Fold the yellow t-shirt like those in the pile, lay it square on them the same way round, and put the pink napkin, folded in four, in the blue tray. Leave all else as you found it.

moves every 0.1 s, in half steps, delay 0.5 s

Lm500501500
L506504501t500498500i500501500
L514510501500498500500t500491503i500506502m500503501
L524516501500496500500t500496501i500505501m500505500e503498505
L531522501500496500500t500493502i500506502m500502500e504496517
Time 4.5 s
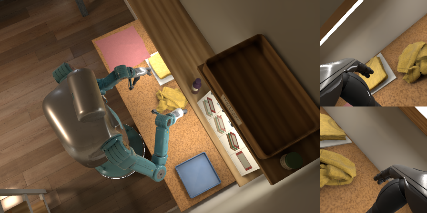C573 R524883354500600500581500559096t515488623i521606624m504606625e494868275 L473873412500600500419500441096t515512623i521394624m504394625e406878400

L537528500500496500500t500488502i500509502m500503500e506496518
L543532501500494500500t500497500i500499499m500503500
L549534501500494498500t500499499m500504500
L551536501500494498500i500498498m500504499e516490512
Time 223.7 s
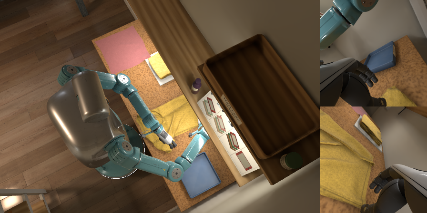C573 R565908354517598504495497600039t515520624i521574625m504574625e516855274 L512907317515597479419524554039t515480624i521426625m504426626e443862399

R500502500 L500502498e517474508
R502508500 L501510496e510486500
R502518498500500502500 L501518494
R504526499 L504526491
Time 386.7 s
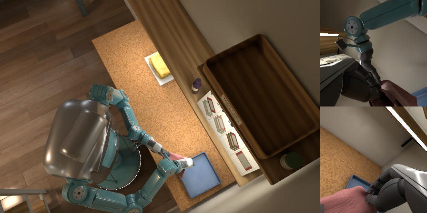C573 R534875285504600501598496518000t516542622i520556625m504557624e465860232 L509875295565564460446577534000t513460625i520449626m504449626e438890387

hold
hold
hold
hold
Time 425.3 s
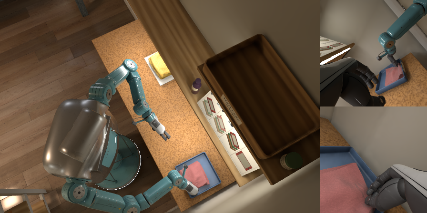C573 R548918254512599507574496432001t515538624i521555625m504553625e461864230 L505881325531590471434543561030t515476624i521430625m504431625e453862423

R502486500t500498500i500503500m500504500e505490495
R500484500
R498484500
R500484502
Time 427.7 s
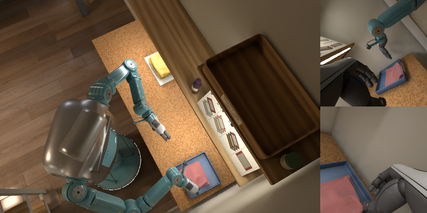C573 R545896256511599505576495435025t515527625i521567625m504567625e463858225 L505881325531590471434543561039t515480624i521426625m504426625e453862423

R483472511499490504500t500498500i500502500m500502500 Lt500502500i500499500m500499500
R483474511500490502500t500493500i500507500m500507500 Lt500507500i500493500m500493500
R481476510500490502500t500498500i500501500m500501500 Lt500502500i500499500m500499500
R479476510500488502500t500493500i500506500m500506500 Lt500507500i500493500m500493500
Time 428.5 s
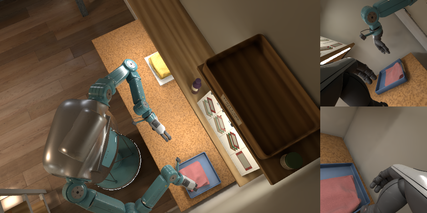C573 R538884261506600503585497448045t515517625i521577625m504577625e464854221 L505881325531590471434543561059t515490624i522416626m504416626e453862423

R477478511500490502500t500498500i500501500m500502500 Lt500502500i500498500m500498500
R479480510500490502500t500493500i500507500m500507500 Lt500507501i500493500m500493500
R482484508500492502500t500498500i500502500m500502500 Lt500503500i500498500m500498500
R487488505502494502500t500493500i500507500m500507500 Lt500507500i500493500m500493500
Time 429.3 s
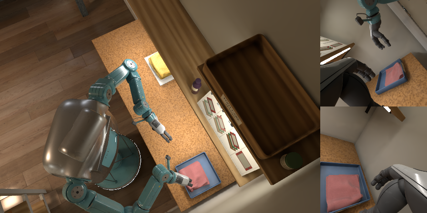C573 R529875265503600504592499462065t515507625i521587625m504587625e463852217 L505881325531590471434543561081t515501625i521405626m504405626e453862423

R500500500
hold
hold
hold
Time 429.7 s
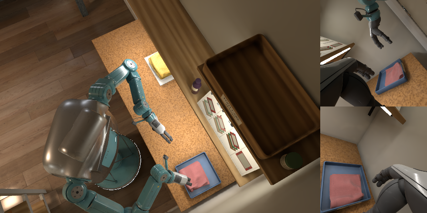C573 R527873266502600505594500465089t515495625i521598626m504599626e463851216 L505881325531590471434543561093t515507625i521399626m504399626e453862423

hold
hold
hold
hold
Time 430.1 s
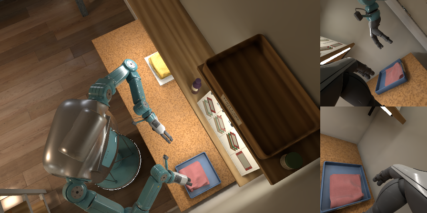C573 R527873266502600505594500465094t515493624i521601626m504601625e463851216 L505881325531590471434543561093t515507624i521399626m504399626e453862423

hold
hold
hold
hold
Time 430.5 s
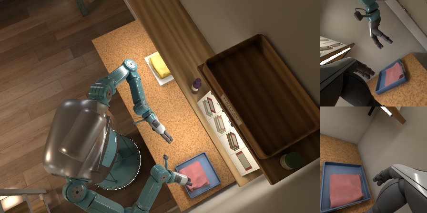C573 R527873266502600505594500465094t515493624i521601626m504601625e463851216 L505881325531590471434543561093t515507624i521399626m504399626e453862423

done
